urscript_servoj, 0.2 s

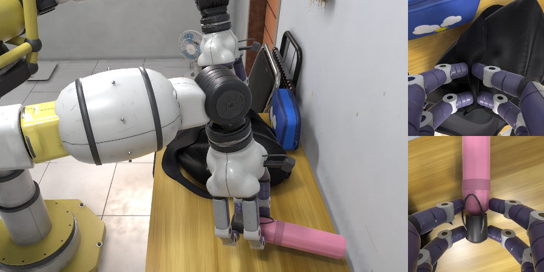R joints 97 13 -94 54 -90 81 -56, 979 -146 66, 22 3 -98, 12 -99 0, 41, tips 30 -32 233, 29 35 234, -29 31 230, -29 -30 230. L joints 110 39 -104 97 -83 67 -30, 809 211 105, 28 -21 -94, 2 -98 22, 2, tips 29 2 228, 29 -25 229, -29 -15 223, -29 13 223. Torso joints 450. Camera 1090 -690 741, -30 73 -61, 93 38 0
servoj([1.7016, 0.2275, -1.6371, 0.9407, -1.5784, 1.4223, -0.9715]) # right
rq_move(203) # right
set_thumb([0.030, -0.032, 0.233]) # right
set_index([0.029, 0.035, 0.234]) # right
set_middle([-0.029, 0.031, 0.230]) # right
set_ring([-0.029, -0.030, 0.230]) # right
servoj([1.9145, 0.6824, -1.8204, 1.6971, -1.4446, 1.1723, -0.5188]) # left
rq_move(252) # left
set_thumb([0.029, 0.002, 0.228]) # left
set_index([0.029, -0.025, 0.229]) # left
set_middle([-0.029, -0.015, 0.223]) # left
set_ring([-0.029, 0.013, 0.223]) # left
set_torso([0.450])

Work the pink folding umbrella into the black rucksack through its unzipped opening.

servoj([1.7328, 0.2290, -1.6278, 0.9562, -1.5685, 1.4525, -0.9589]) # right
rq_move(222) # right
set_thumb([0.030, -0.004, 0.222]) # right
set_index([0.029, -0.008, 0.215]) # right
set_middle([-0.029, 0.005, 0.221]) # right
set_ring([-0.029, -0.005, 0.221]) # right
servoj([1.8800, 0.7174, -1.7599, 1.6358, -1.3040, 1.1538, -0.6264]) # left
rq_move(255) # left
set_thumb([0.029, -0.010, 0.221]) # left
set_index([0.029, -0.009, 0.223]) # left
set_middle([-0.029, 0.000, 0.215]) # left
set_ring([-0.029, -0.002, 0.216]) # left
